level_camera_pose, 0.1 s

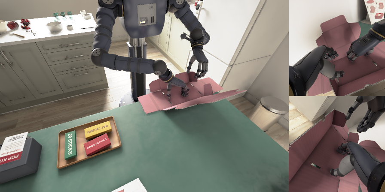R 180 542 564, 10 98 -20, 94 -2 35, 69, tips 13 5 123, 19 90 125, 4 89 125, -12 90 121, -28 91 108. L 272 448 645, -25 93 -28, -37 18 91, 57, tips 16 -11 124, 21 -83 125, 4 -83 125, -12 -83 122, -28 -86 109. Base. Camera 1419, 0 70 72, 100 0 0
R545635391510598480594498535069t500500500i500500500m500500500r500500500l500500500 L568612411475593472463518591057t500500500i500500500m500500500r500500500l500500500 B500500500

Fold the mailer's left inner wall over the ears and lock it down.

R544639391508598481594499535068t502500500i502498500m500499500l500501500 L573612413480592467462524589079t500514500i500487500m500487500r500487500l500489496
